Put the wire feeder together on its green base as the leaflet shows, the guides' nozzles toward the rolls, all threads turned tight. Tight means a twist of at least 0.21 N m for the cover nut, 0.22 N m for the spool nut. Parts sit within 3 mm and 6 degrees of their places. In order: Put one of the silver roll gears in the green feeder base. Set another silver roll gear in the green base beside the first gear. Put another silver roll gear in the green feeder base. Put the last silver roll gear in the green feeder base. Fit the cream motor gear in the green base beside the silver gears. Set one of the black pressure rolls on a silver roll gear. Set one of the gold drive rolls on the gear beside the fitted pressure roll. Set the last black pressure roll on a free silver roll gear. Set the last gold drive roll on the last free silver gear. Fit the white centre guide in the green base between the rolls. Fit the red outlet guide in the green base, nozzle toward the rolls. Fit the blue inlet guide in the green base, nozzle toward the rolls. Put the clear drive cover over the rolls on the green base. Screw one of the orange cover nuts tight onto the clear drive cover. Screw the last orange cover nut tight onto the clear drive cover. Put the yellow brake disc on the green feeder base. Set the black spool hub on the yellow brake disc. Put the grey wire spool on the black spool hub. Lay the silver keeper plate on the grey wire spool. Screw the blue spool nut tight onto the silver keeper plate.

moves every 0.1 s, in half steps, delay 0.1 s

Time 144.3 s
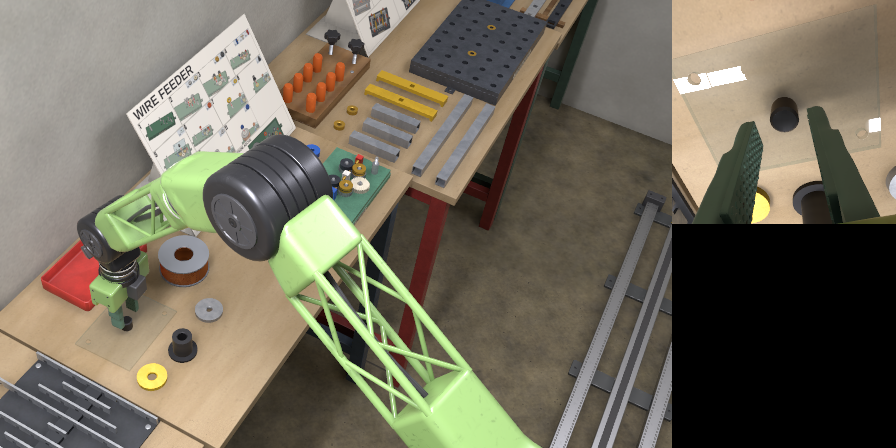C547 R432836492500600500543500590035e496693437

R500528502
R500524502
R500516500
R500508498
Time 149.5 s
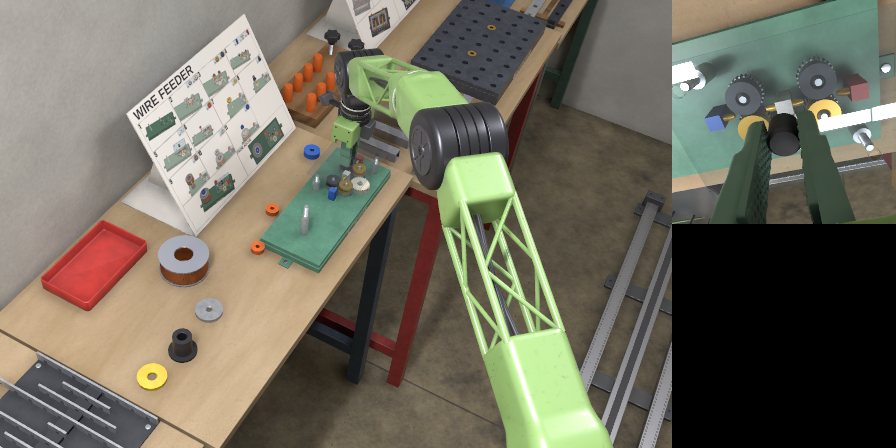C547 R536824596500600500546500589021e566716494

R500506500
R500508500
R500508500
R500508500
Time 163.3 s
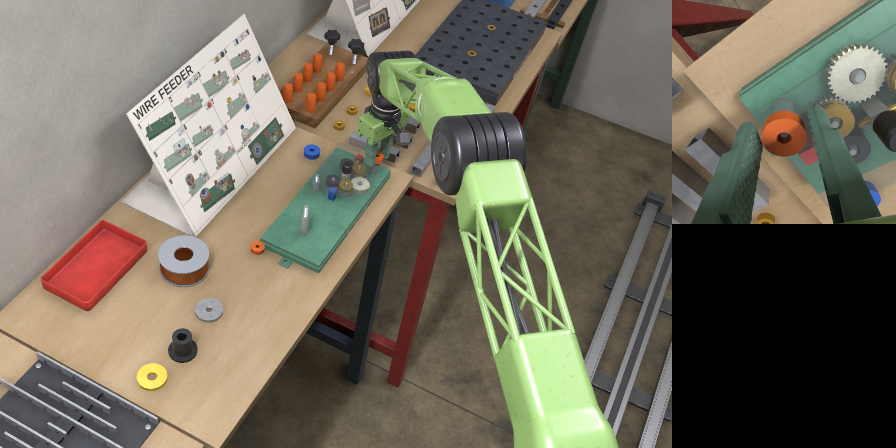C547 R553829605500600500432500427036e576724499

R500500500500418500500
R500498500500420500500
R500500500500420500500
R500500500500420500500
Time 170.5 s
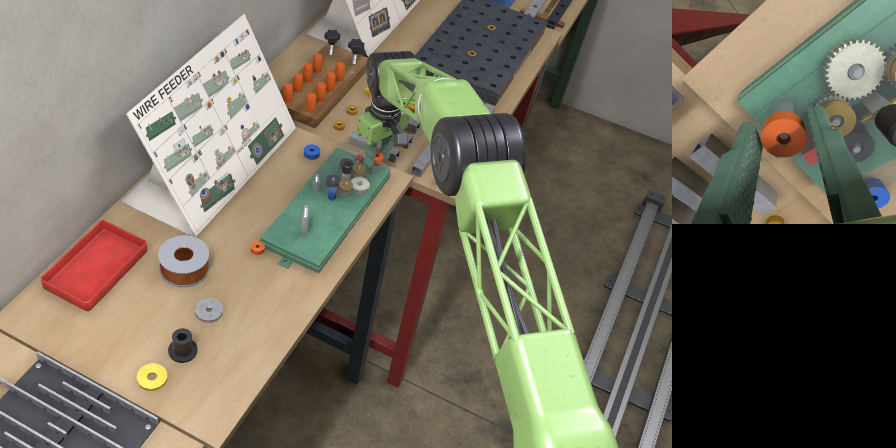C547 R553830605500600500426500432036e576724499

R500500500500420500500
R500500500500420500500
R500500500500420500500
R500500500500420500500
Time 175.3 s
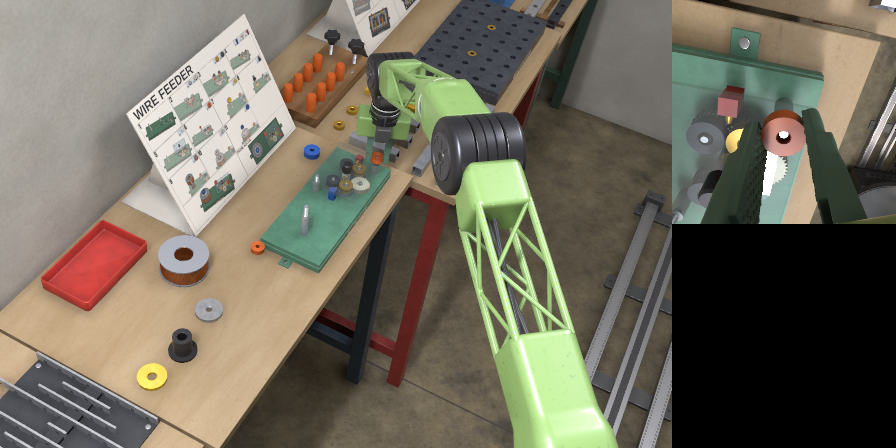C547 R553830604500600500599500488027e576724499

R502500500500580500500
R502500500500582500500
R500500500500582500500
R502500500500580500500
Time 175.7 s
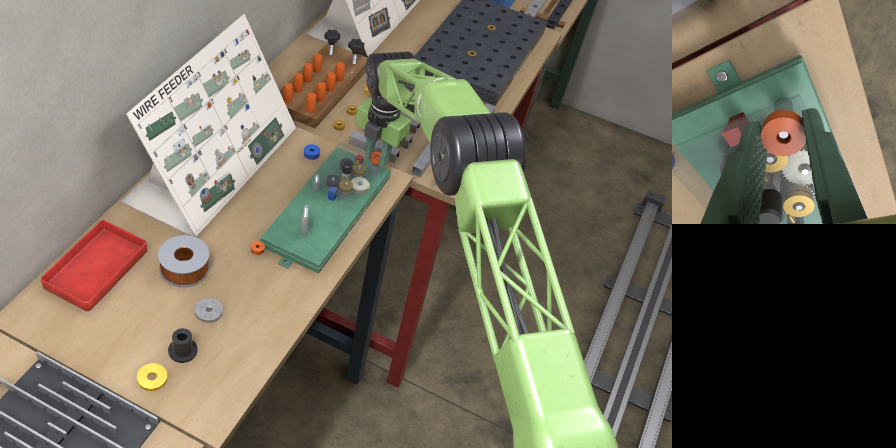C547 R553830605500600500574500433027e576724499

R502500500500580500500
R502500500500580500500
R502500500500580502500
R502500500500580502500
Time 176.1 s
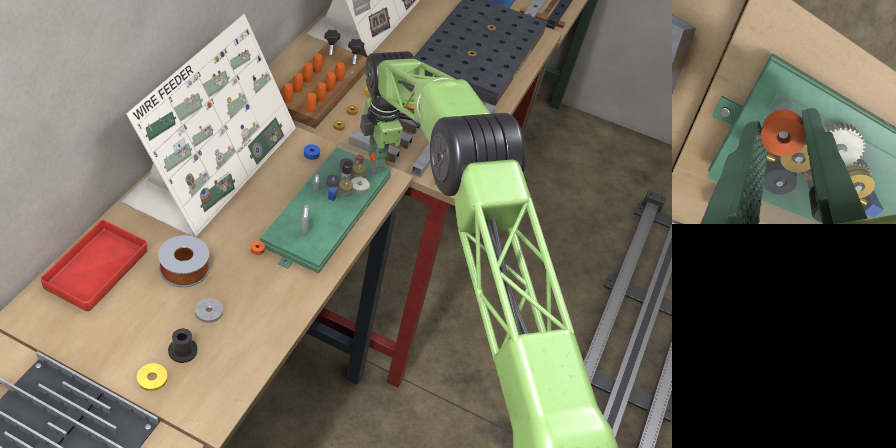C547 R553830605500600500522500402028e576724499

R502500500500582500500
R502500500500582500500
R502500498500580500500
R502500498500580500500
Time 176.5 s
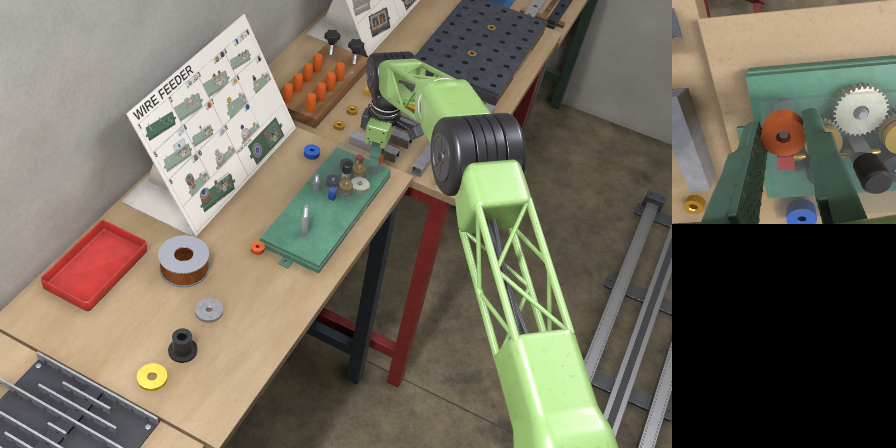C547 R553830605500600500461500408027e576724499

R502500498500580500500
R502500498500576500500
R502500498498566500500
R502500498498546500510
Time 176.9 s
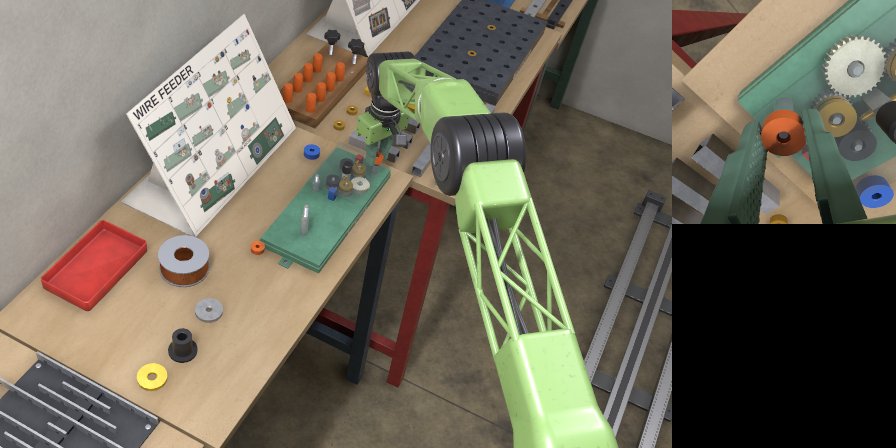C547 R553830605500600500417500445027e576724499

R502500498500520500508
R500500498500494500500
R498500500500468500500
R500502500500446500500
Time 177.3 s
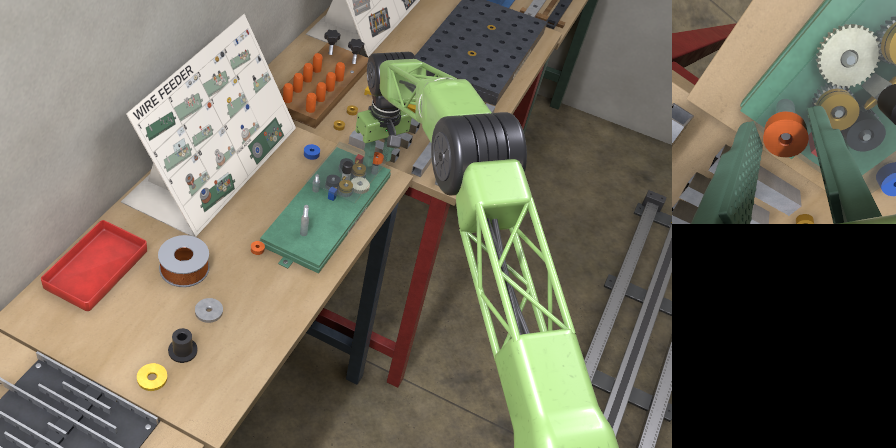C547 R553830605500600500412500452036e576724499

R500500500500430500500
R500498500500422500500
R500500500500420500500
R500500500500420500500
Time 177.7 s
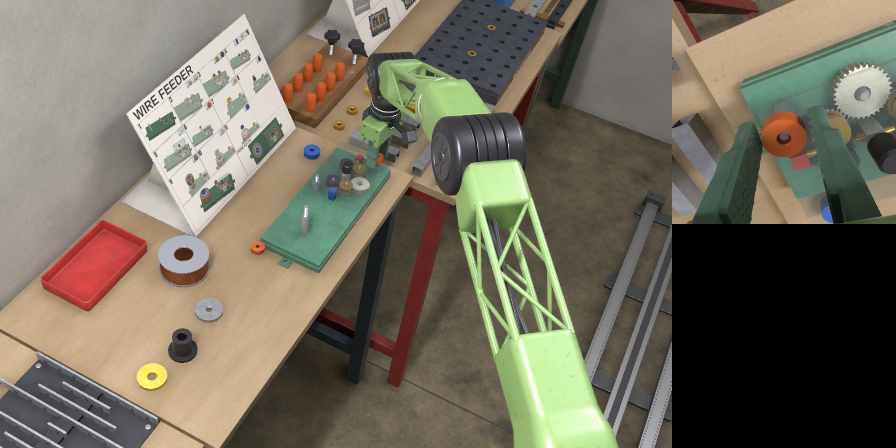C547 R553830605500600500450500414036e576724499

R500500500500420500500
R500500500500420500500
R500500500500420500500
R500500500500420500500
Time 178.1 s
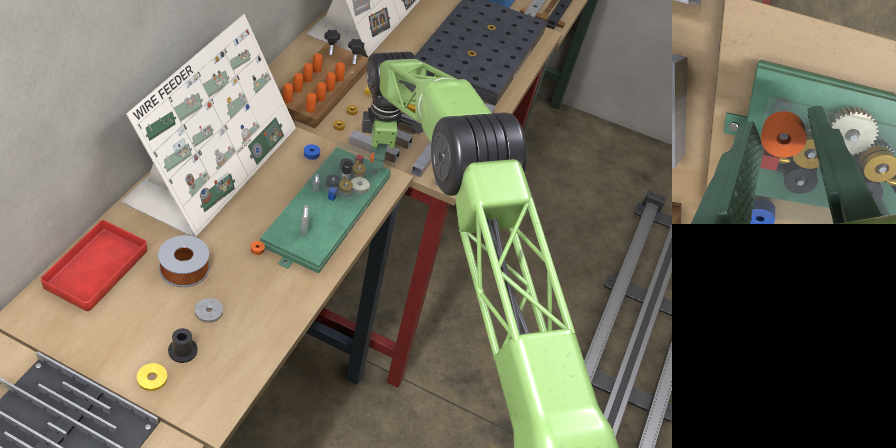C547 R553830605500600500509500400036e576724499

R500500500500420498500
R500500500500420498500
R500500500500420500500
R500500500500420500500
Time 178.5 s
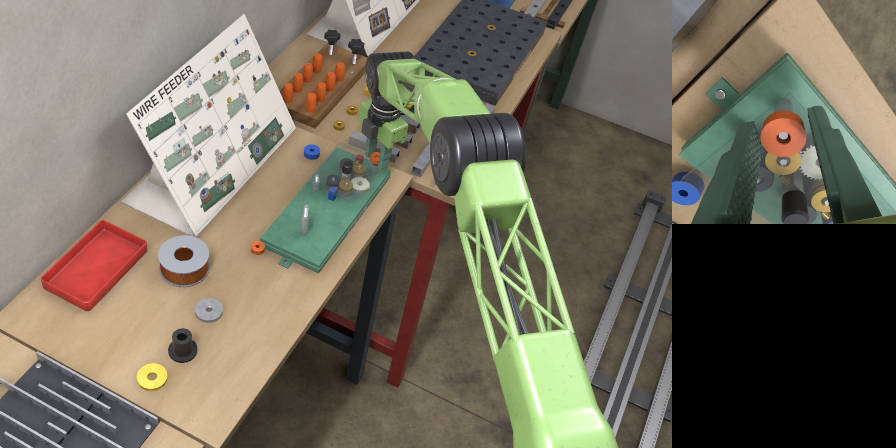C547 R553830605500600500565500424036e576724499

R500500500500420500500
R500500500500418500500
R502500500500418500500
R500500500500420500500
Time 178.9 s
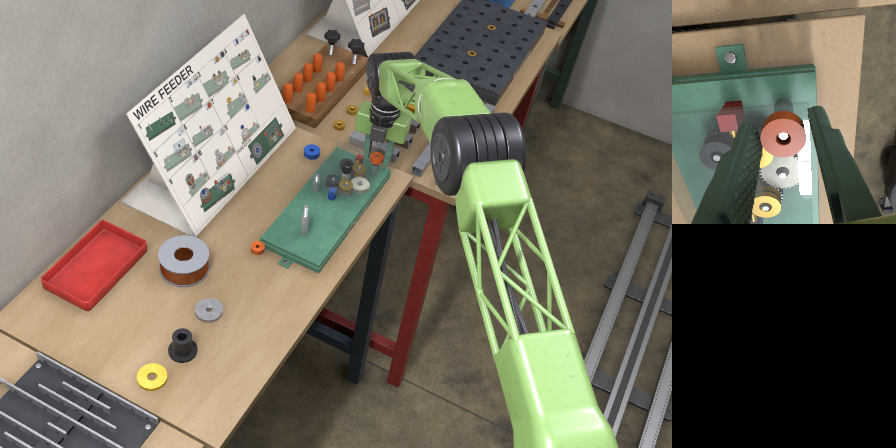C547 R553830605500600500597500476036e576724499

R498500500500420500500
R500500500500420500500
R500500500500420500500
R500500500500420500500
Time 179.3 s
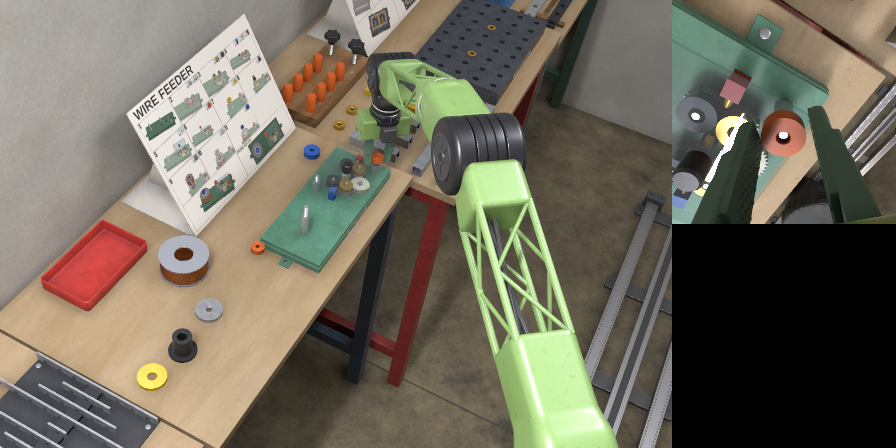C547 R553830605500600500593500536036e576724499

R500500500500420500500
R500500500500420500500
R500500500500420498500
R500500500500420498500
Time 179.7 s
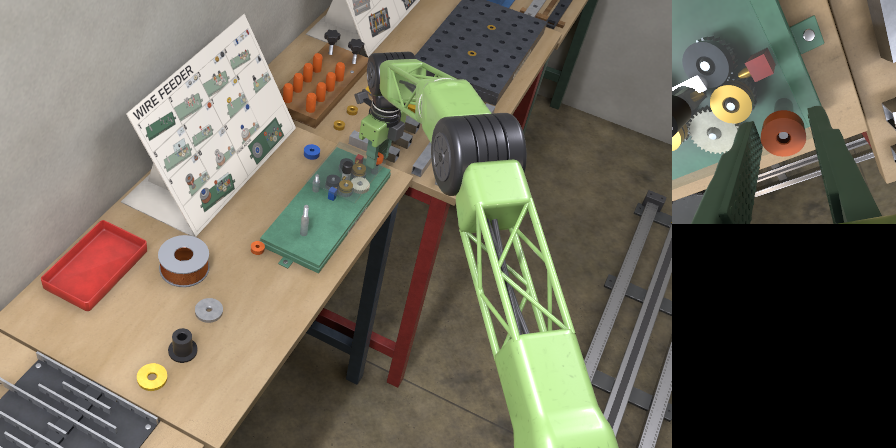C547 R553830605500600500556500583036e576724499

R500500500500420500500
R500500500500420500500
R500500500500420500500
R500500500500420500500
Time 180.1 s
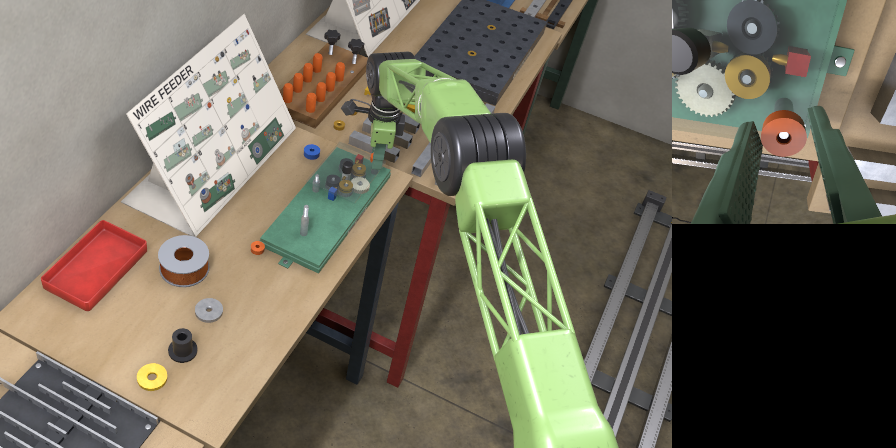C547 R553830605500600500498500600036e576724499

R500500500500428500500
R500500500500440500481
R500500500500464500500
hold
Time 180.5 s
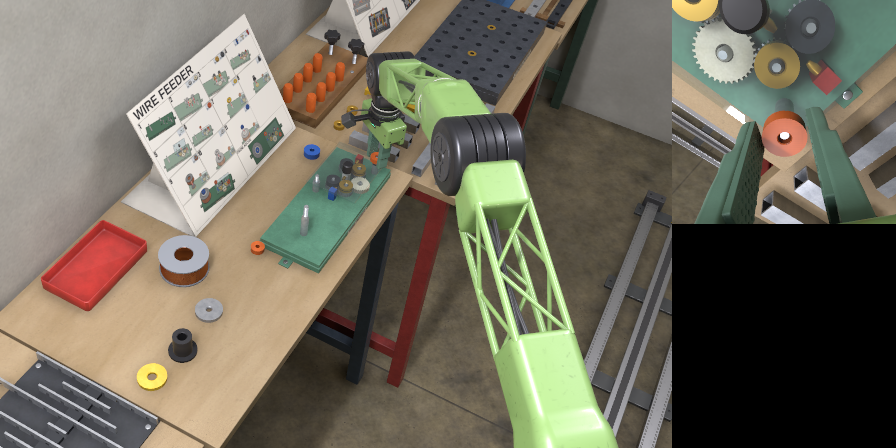C547 R553830605500600500450500587029e576724499

hold
R500500500500524500500
R500500500500550500500
R500500500500566500500
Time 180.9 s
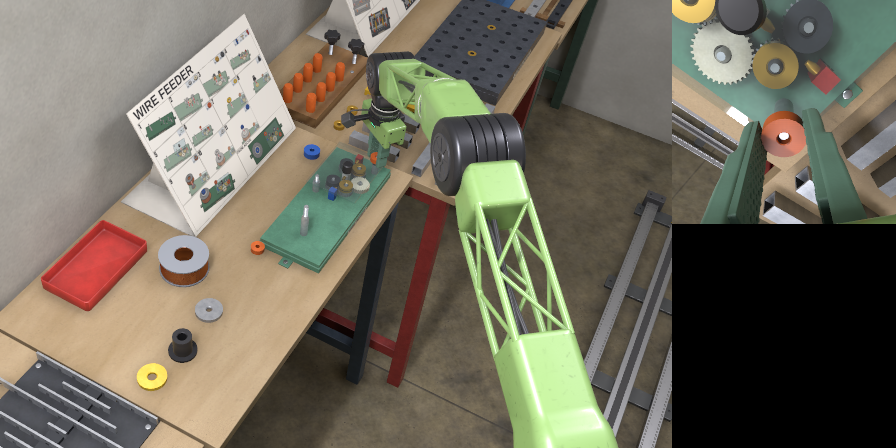C547 R553830605500600500459500591028e576725499

R500500500500576500500
R500500500500580500500
R500500500500580500500
R500500500500580500500
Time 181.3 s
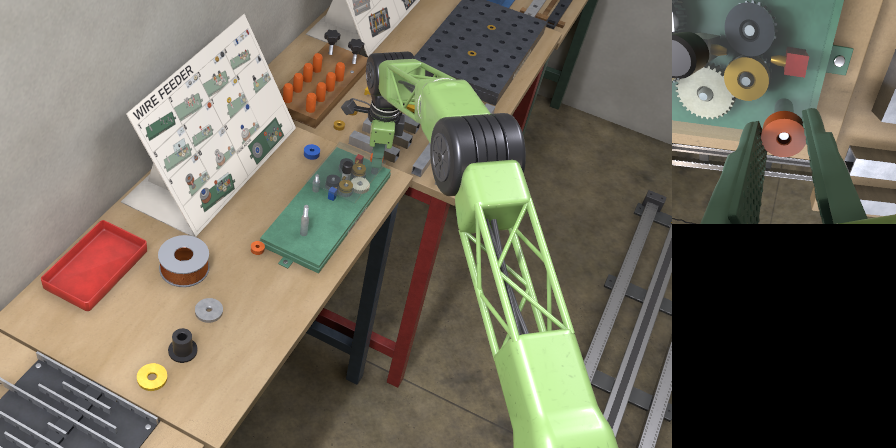C547 R553830605500600500516500599028e576725499

R500500500500580500500
R500500500500580500500
R500500500500580500500
R500500500500580500500
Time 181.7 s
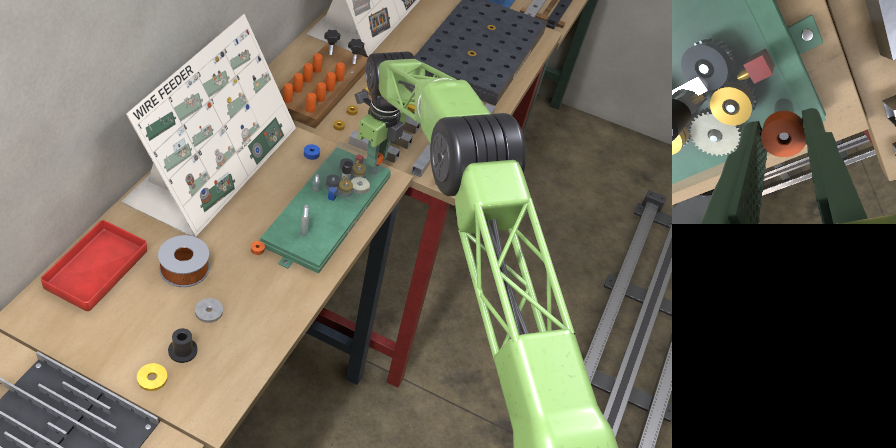C547 R553830605500600500570500572028e576725499

R500500500500580500500
R500500500500580500500
R500500500500580500500
R500500500500580500500
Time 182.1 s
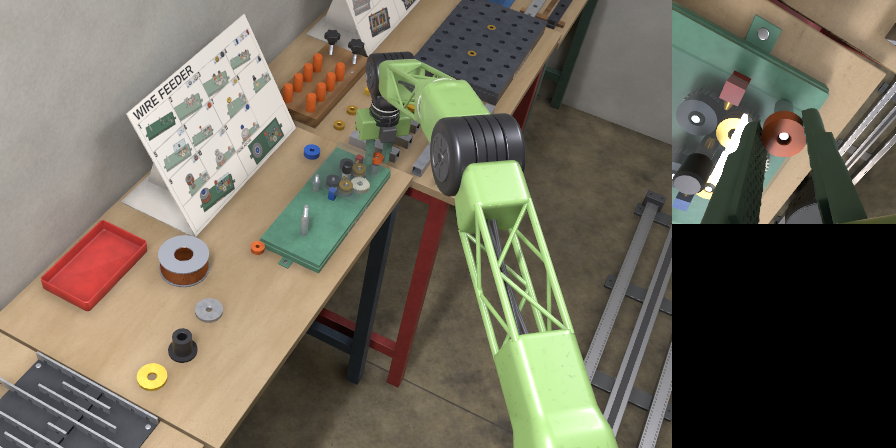C547 R553830605500600500598500519028e576725499

R500500500500580500500
R500500500500580500500
R500500500500580500500
R500500500500580500500
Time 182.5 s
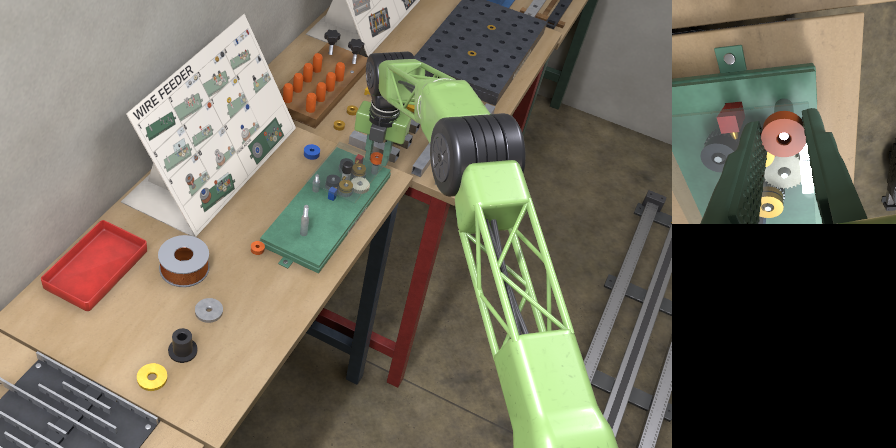C547 R553830605500600500591500459028e576725499

R500500500500580500500
R500500500500568500500
R500500500500550500500
R500500500500542500500
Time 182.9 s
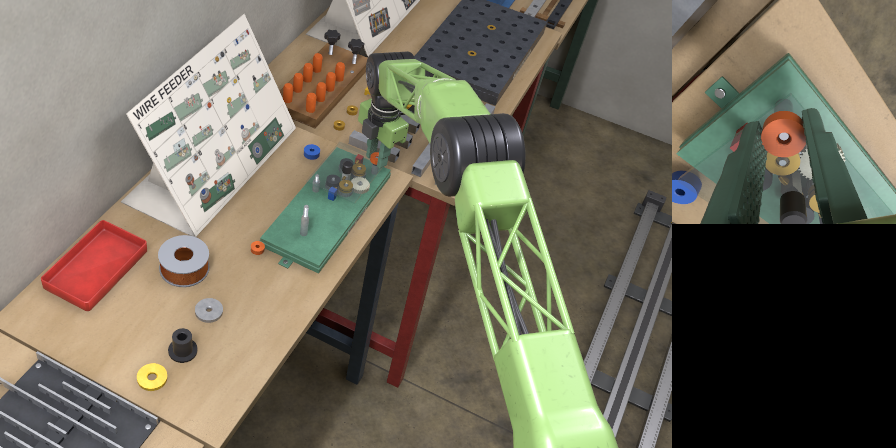C547 R553830605500600500557500418028e576725499

R500500500500540500500
R500500500500532500500
R500500500500520500500
R500500500500514500500
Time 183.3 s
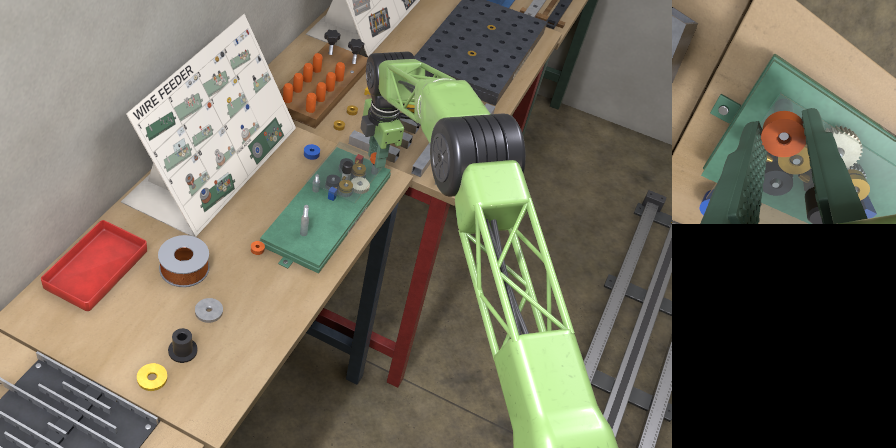C547 R553830605500600500533500406028e576725499

R500500500500514500500
R500500500500514500500
R500500500500512500500
R500500500500512500500
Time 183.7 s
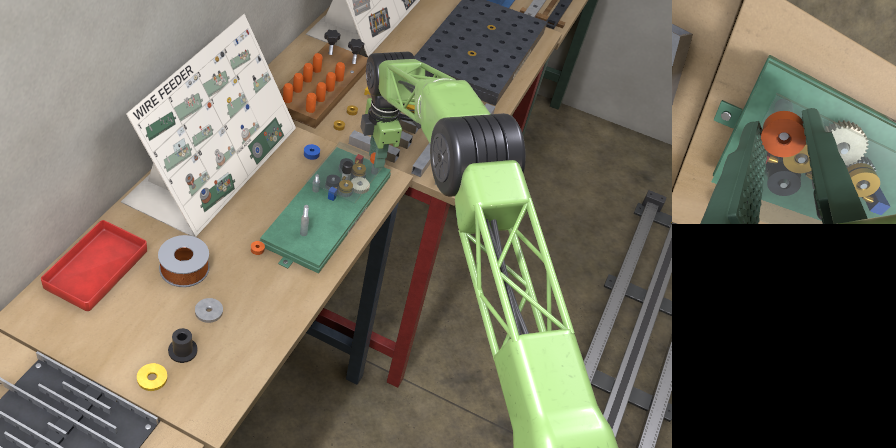C547 R553830605500600500523500403028e576725499

R500500500500514500500
R500500500500514500500
R500500500500514500500
R500500500500516500500
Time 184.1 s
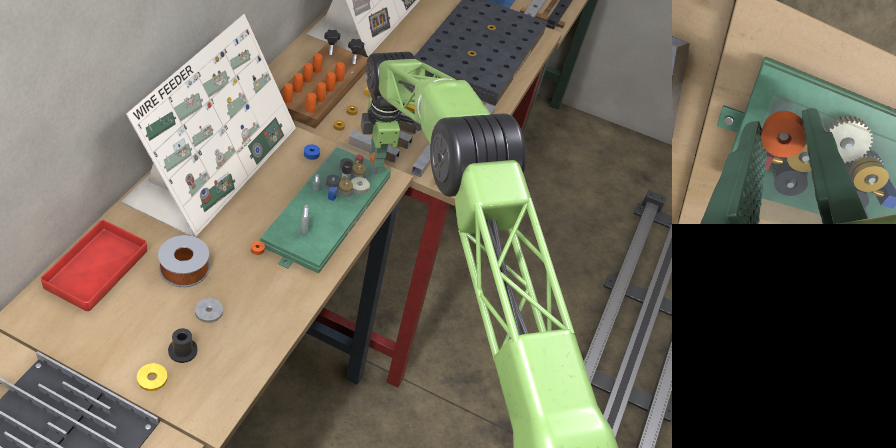C547 R553830605500600500514500401028e576725499

R500500500500516500500
R500500500500524500500
R500500500500536500500
R500500500500532500500
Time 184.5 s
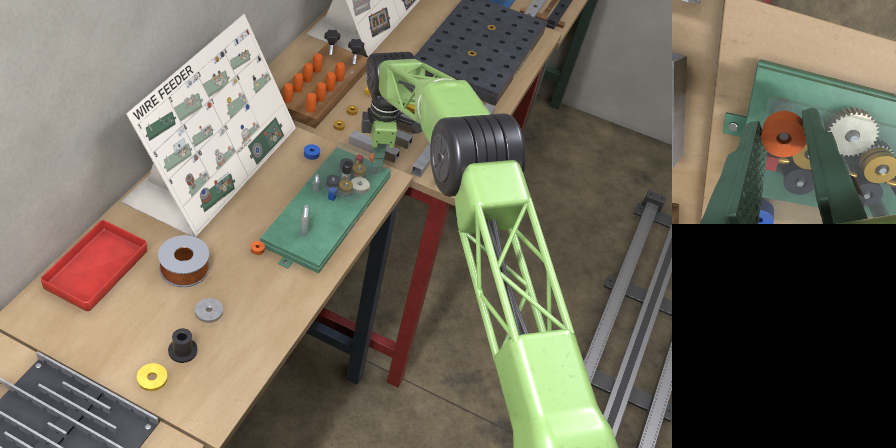C547 R553830605500600500498500400028e576725499

R500500500500522500500
R500500500500516500500
R500500500500498500500
hold
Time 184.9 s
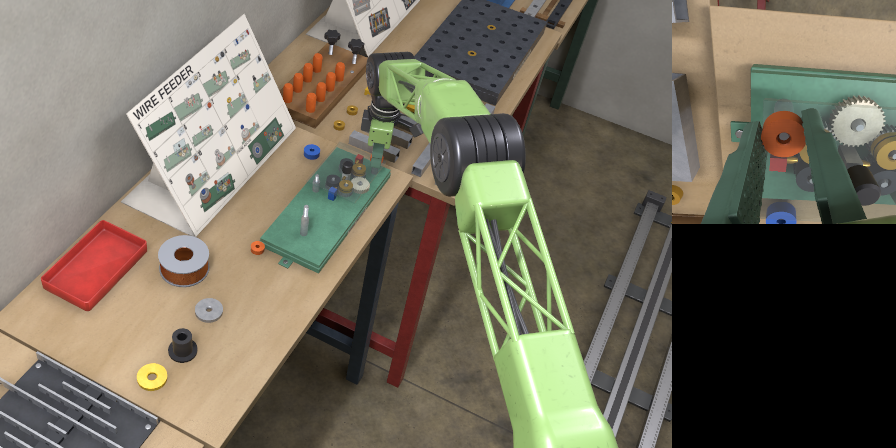C547 R553830605500600500484500401027e576725499

hold
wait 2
R500500500500506500500
R500500500500512500500
R500500500500512500500
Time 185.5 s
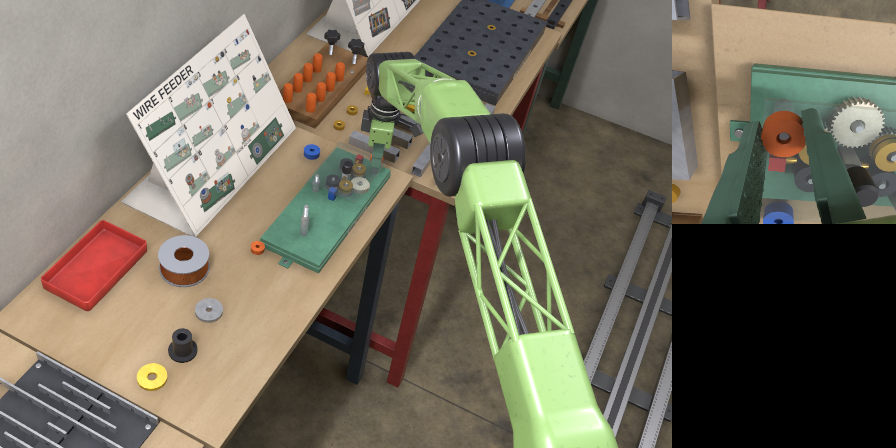C547 R553830605500600500485500401027e576725499

hold
hold
R500500500500502500510
R500500500500502500509
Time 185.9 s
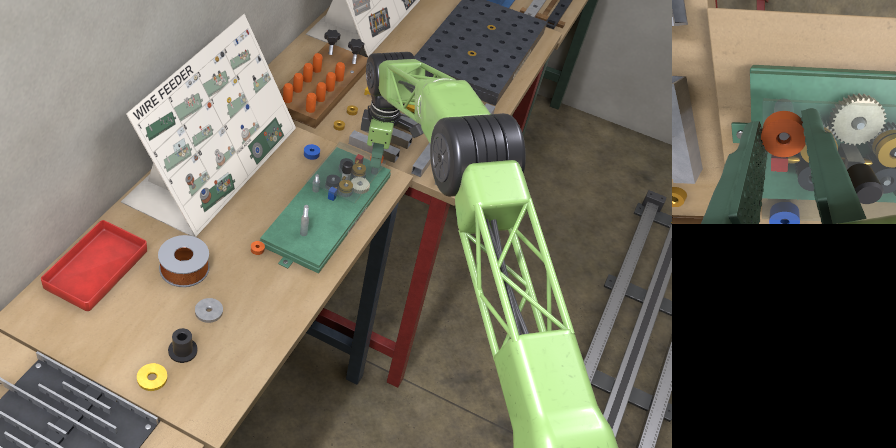C547 R553830605500600500481500402027e576725499

hold
hold
hold
hold
R500482500
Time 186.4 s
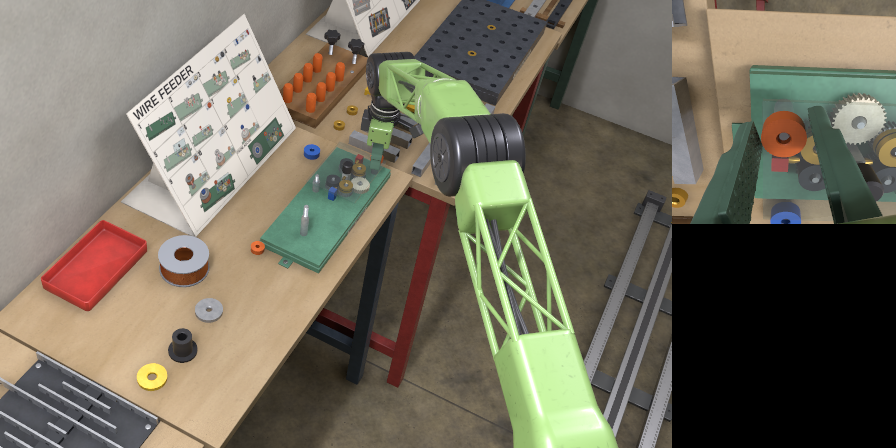C547 R553830605500600500481500402036e576725499

R498466498500494500505
R487460489500476500500
R476470480500458500500
R469482471500442500500
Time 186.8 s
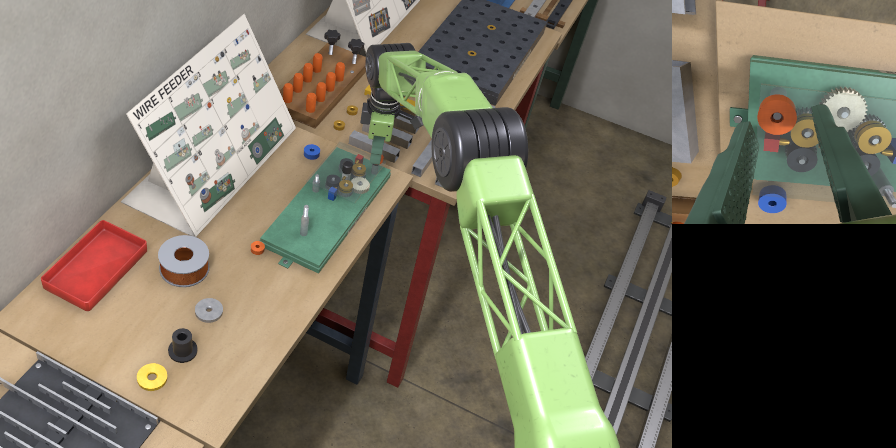C547 R551824603500600500493500400041e576721498

R467486469500432500500
R463490466500428500500
R461492466500428500500
R463492464500428500500
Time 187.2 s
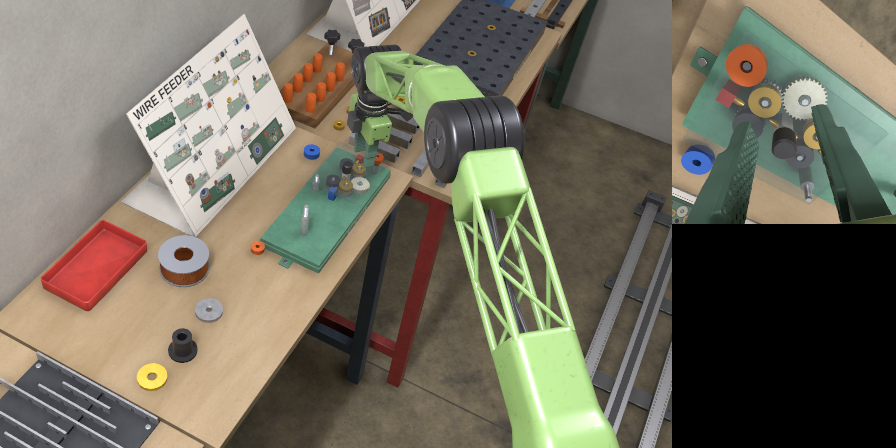C547 R544821596500600500543500410041e571712494

R463494464500428500500
R461490466500428500500
R463490466500428500500
R463494466498426500500
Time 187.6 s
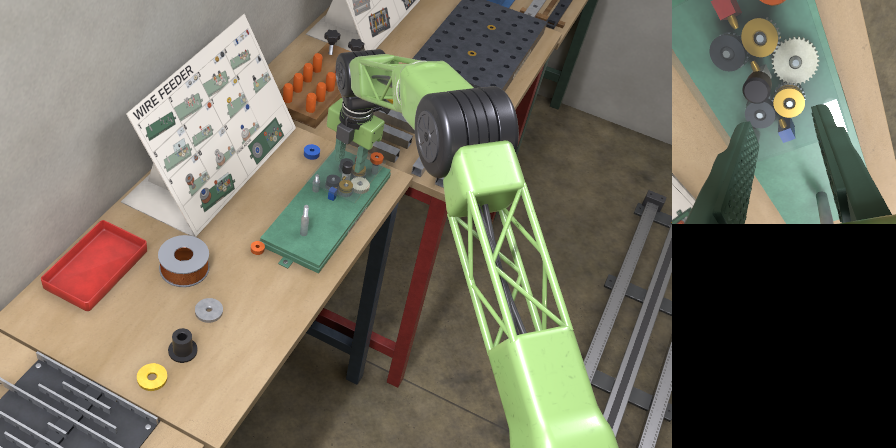C547 R536819588500600501584501446041e566705489

R463492466498426500500
R463490466500428500500
R463492466500428500500
R461492466500428500500
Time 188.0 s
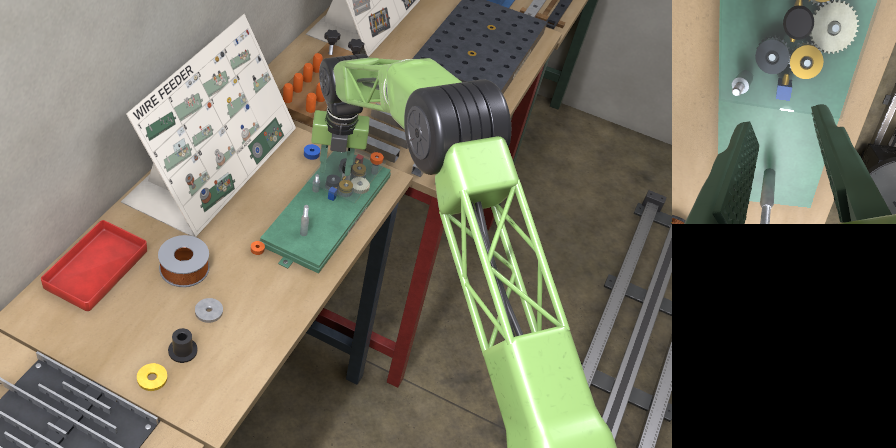C547 R528817580500600500600500499041e562699485

R461492466500428500500
R465490466500428500500
R463492466500428500500
R461492466500428500500
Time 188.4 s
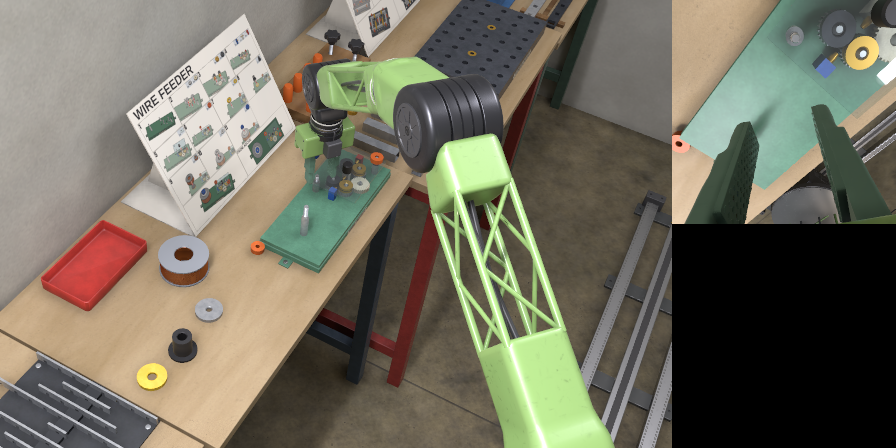C547 R520815573500600500585500552041e557694480

R463492464500428500500
R463494466500428500500
R463496466500428500500
R465508466500430500500
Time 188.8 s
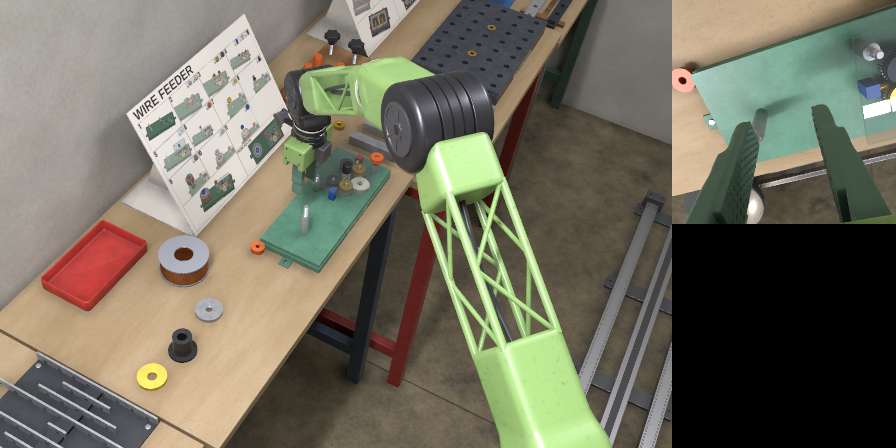C547 R511814565500600500545500589041e552690475

R465522466500430500500
R463532468500430500500
R465534468500432498500
R465536468500432500500
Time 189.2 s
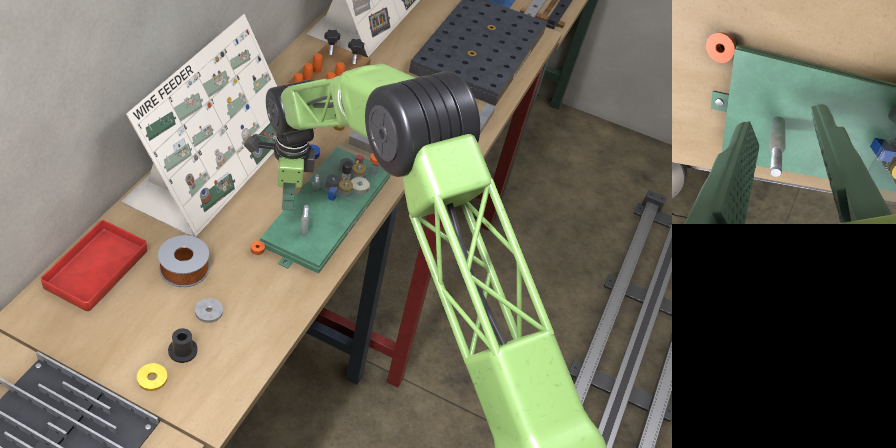C547 R504819557500600500493500600041e546689472

R463536466498430500500
R465536466500432500500
R465536468500432500500
R467538471500436500500
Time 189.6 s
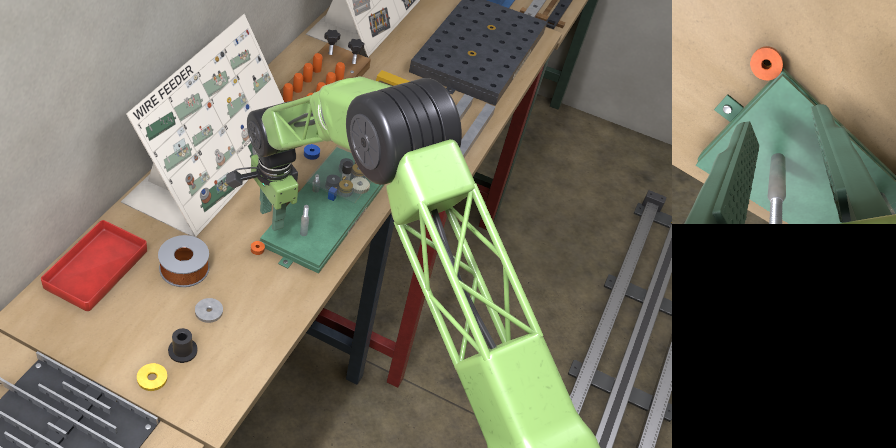C547 R496827550500600500444500583041e540691471

R470540473500444500500
R482538482500462500500
R491536493500482500500
R498524498500494500500
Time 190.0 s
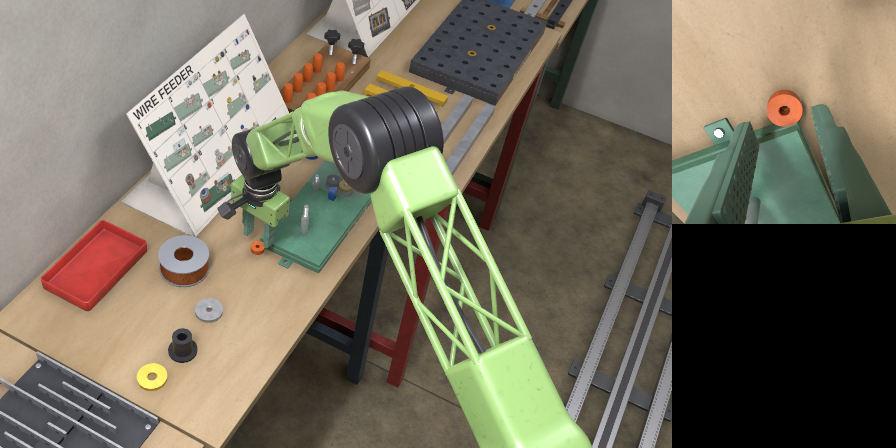C547 R491836545500600500418500558041e535695470

hold
hold
hold
hold
R500506500
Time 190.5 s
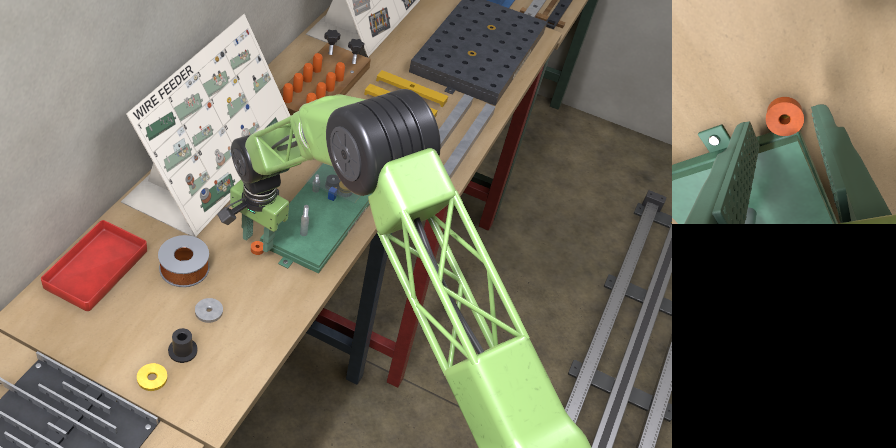C547 R491838545500600500418500557041e534697470

R500514502
R500522502
R500524500
R500518500
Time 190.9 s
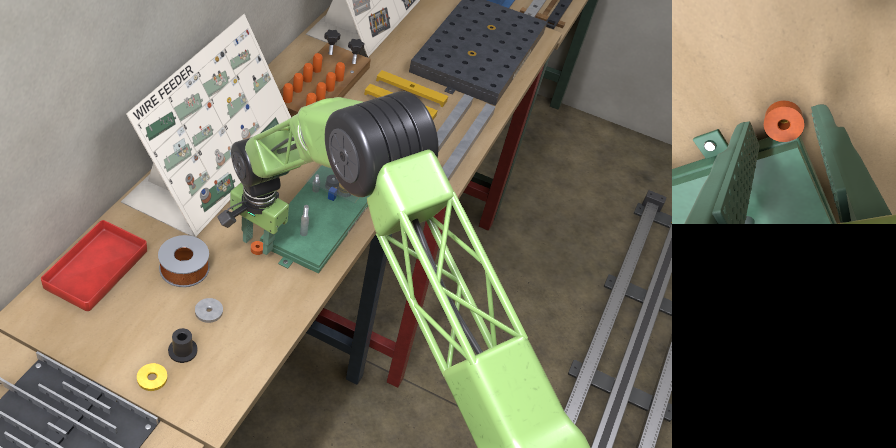C547 R491840545500600500418500557041e534699471

R500512500
R500506500
hold
R500500500500500500476
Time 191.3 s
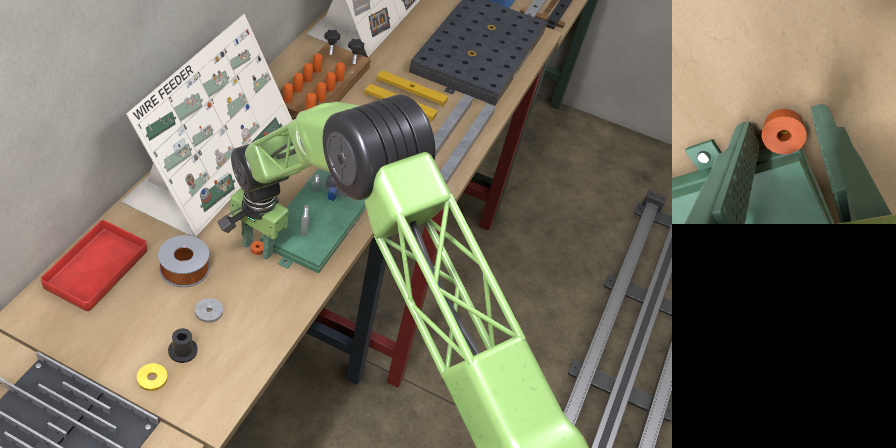C547 R491843545500600500418500557041e533701472

hold
hold
hold
hold
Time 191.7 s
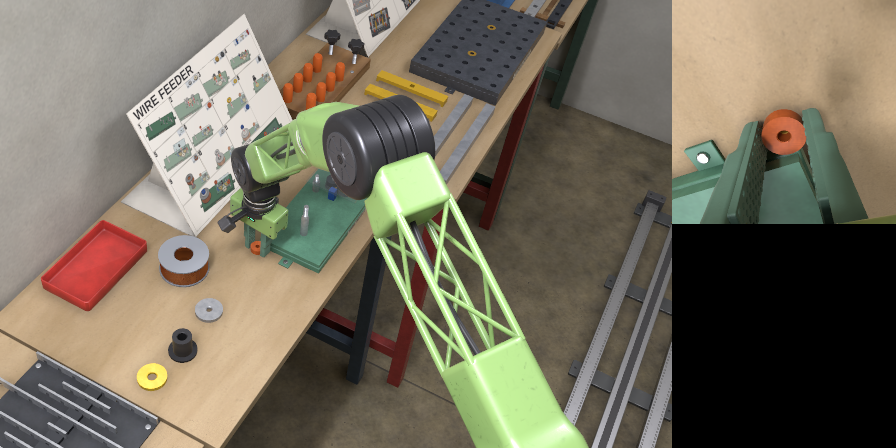C547 R491843545500600500418500557028e533701472

hold
hold
hold
R500484500
R500464500
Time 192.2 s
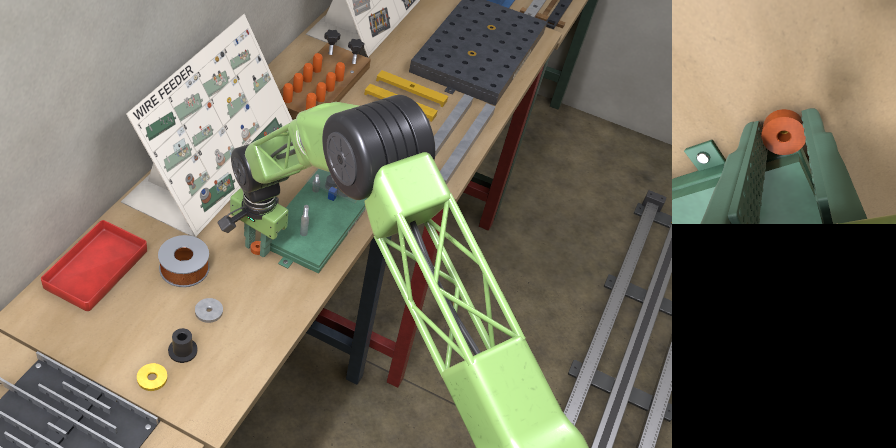C547 R491843545500600500418500557027e533701472

R504438502500498500500
R509424513500494500500
R525440535500484500500
R539464556500472500500
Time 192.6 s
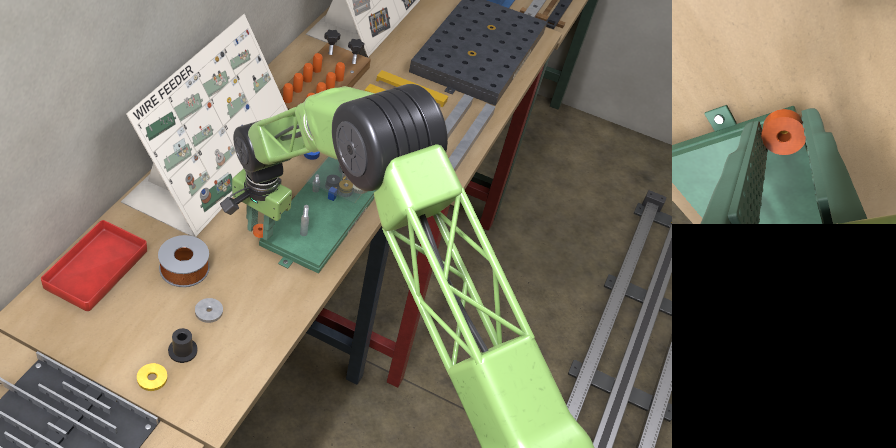C547 R492829547500600500416500553027e536693469

R550482569498466500500
R555484576500464500500
R555484576500464500500
R555486576500464500500
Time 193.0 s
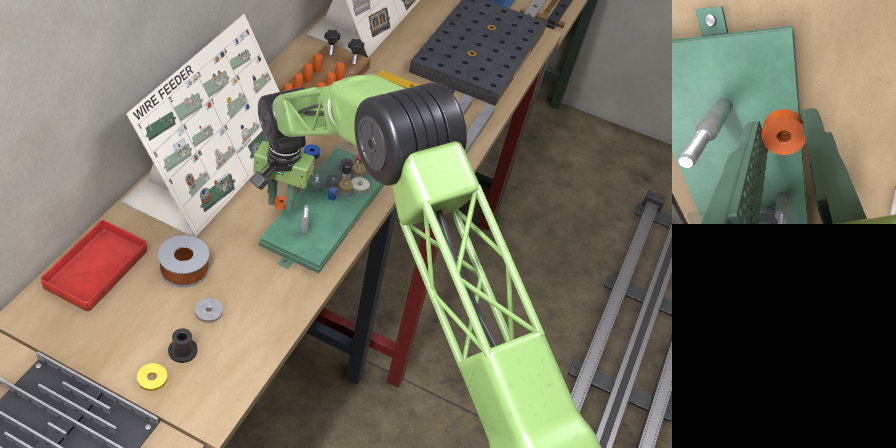C547 R503825563500600500405500530027e544696475

R555486576502464500500
R555484576502464500500
R552488569500466500500
R544498563500470500500
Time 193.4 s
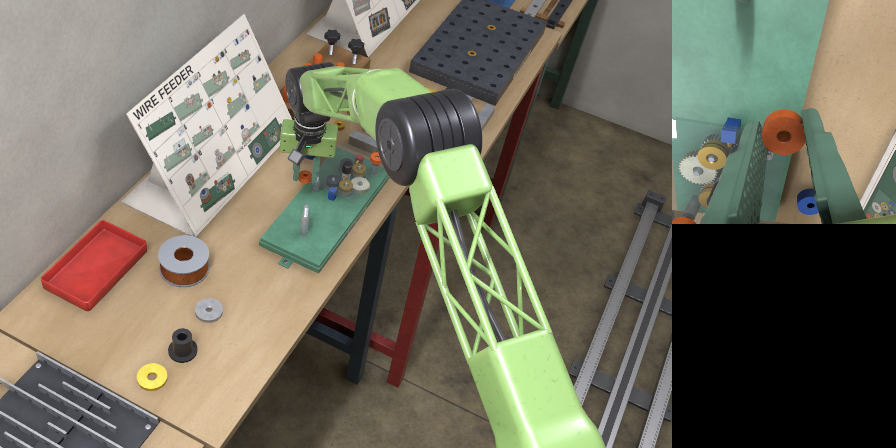C547 R515821579500600500400500503027e552704483

R530512541502480500500
R514524519502490500500
R503518506
R500510502
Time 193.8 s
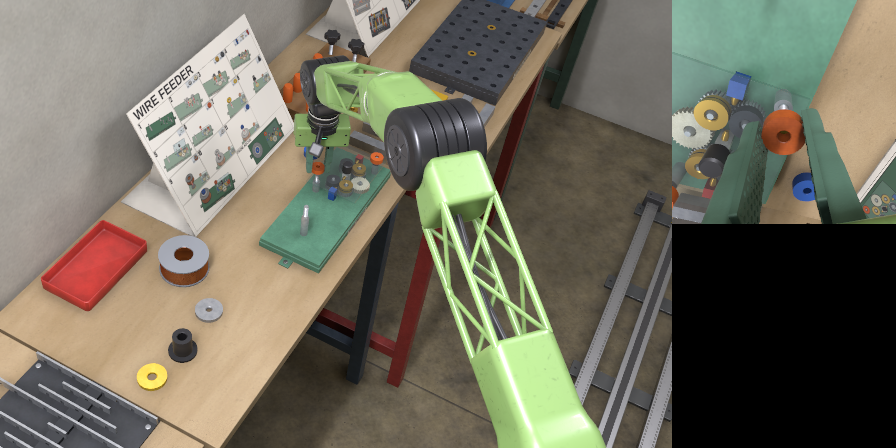C547 R520824587500600500401500489027e556712489

R500502500500500500500
hold
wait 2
R500502498
R500504498
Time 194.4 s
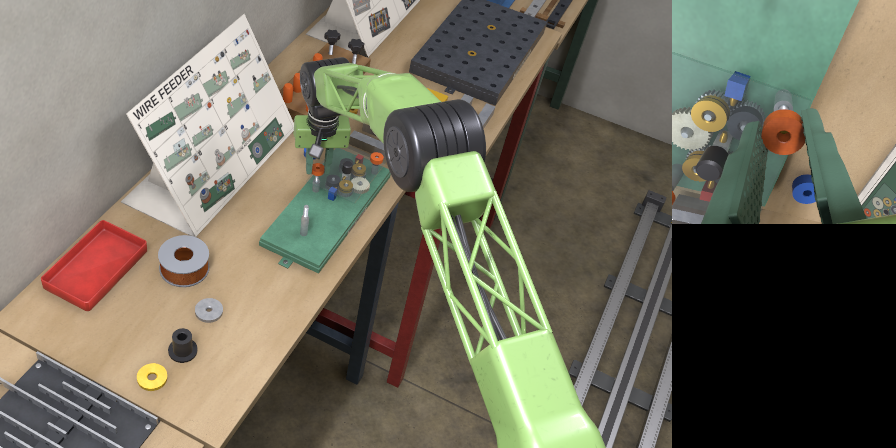C547 R520825587500600500401500489027e556712489

R500506500
R500508500
R500508500
R500506500
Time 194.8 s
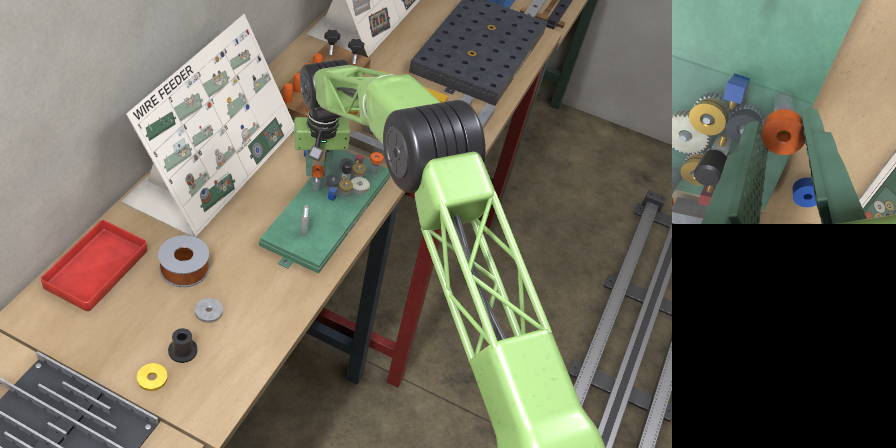C547 R520826587500600500401500489027e556713489

R500506502
R500508500
R500508500
hold
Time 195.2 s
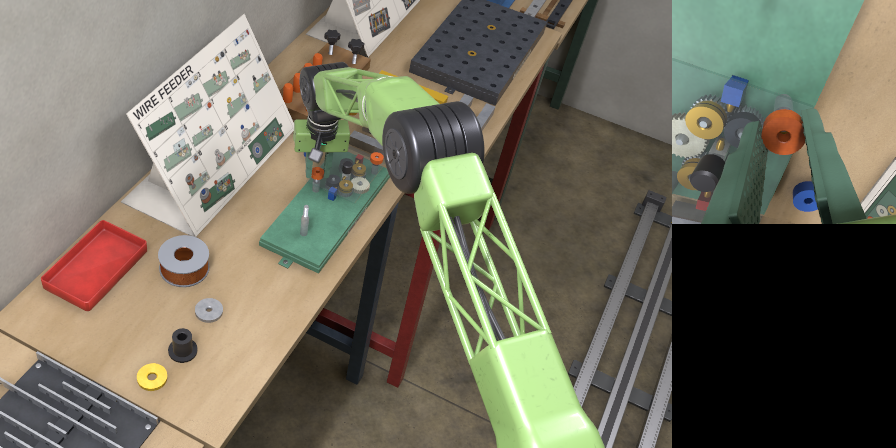C547 R520828587500600500401500489027e556714489

R500504500
hold
hold
R500502500500522500500
R500504500500548500500
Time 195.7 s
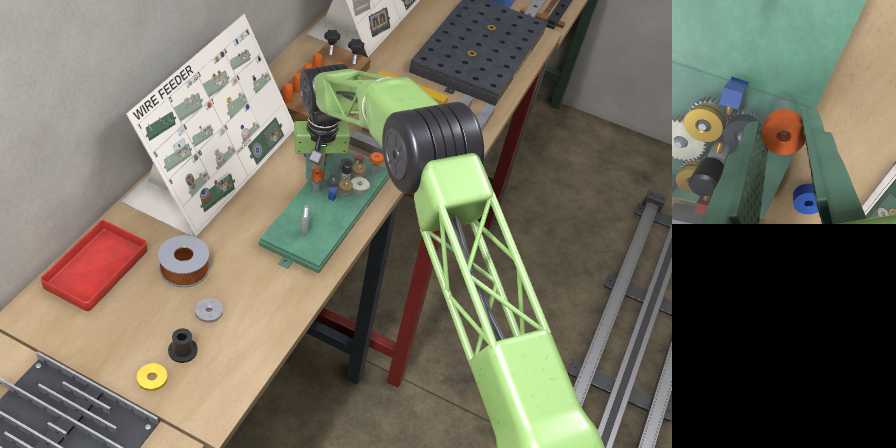C547 R520829587500600500401500489027e556714490

R500504500500566500500
R500504500500576500500
R500504500500580500500
R502504500500582500500
